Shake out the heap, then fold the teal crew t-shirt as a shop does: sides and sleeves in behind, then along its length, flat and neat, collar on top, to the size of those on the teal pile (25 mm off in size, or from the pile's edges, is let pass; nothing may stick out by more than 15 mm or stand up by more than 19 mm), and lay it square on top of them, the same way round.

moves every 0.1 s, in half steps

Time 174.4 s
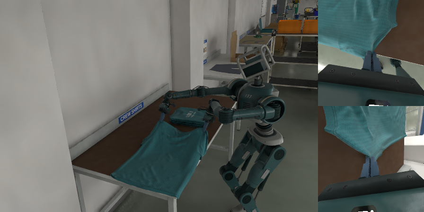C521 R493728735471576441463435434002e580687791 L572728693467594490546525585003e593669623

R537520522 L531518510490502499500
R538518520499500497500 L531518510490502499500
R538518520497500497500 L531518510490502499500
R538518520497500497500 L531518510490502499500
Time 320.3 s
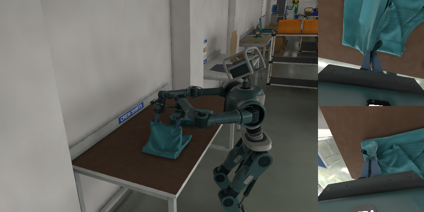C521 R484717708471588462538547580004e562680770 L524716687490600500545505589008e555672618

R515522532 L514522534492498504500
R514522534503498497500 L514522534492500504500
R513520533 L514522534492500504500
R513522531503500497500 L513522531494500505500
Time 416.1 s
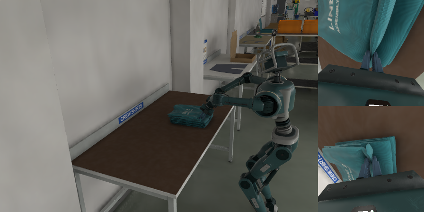C521 R597743820454586520579550466009e689673834 L578742777454586520579550465009e596669695

hold
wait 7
R499504502 L498502499
R501500503 L498500499
R501498503 L498498499
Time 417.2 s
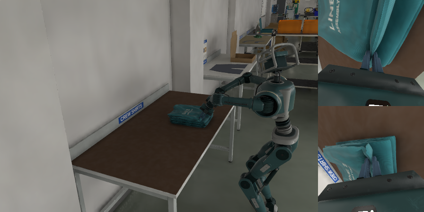C521 R597742820454586520579551466009e690672834 L578742776454586520579550465009e596669695

R501498503 L500496500
R506500500 L503498499
R511502497 L508500496
R511504497 L510502495
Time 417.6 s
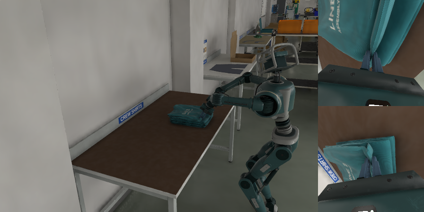C521 R598742819454586520579550466008e690672834 L579741776454587520579550465008e596669694

R511504497 L510502495
R512504495 L510502495
R512502495 L509500497
R509502497 L507500498
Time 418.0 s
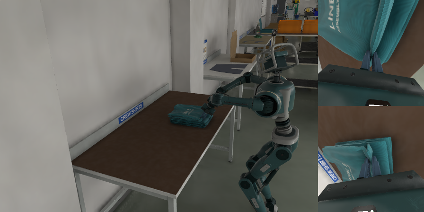C521 R600742818454586520579550466008e692672835 L581741775454587520579550465008e596668694

hold
hold
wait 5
R505500497497500497500 L505500497499500496500
R509500497496500492500 L509500497498500493500
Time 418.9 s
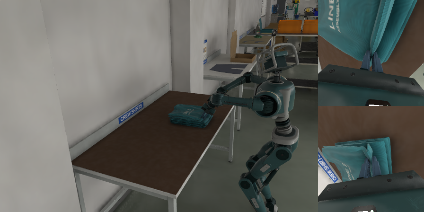C521 R601742818455587520580549465008e692672835 L581741775455587520580549465008e596668694

R510498495497500491500 L509498497497500491500
R510498495497500491500 L509498497497500491500
R510498495497500491500 L510498495495500490500
R509498497497500491500 L510500495496500492500
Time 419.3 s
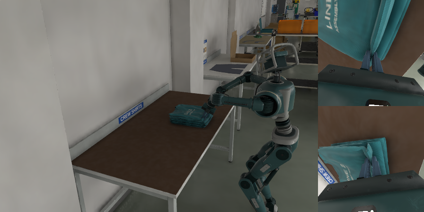C521 R603741817460590517583543464008e692671835 L583741774461590517583543464008e596668693

R507500498 L505500497497500495500
hold
hold
hold
R503502499 L503502499
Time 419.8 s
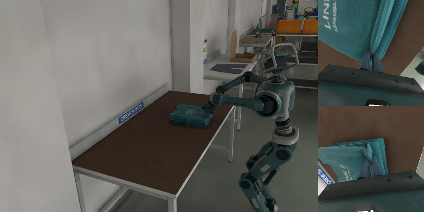C521 R604741817462591517584541464008e692671835 L584741774463591517584541463008e596668693

R507504498 L504504499
R509506497 L505506497
R509508497498500499510 L505506497500500500510
R508508496499500497506 L505506497500500500506
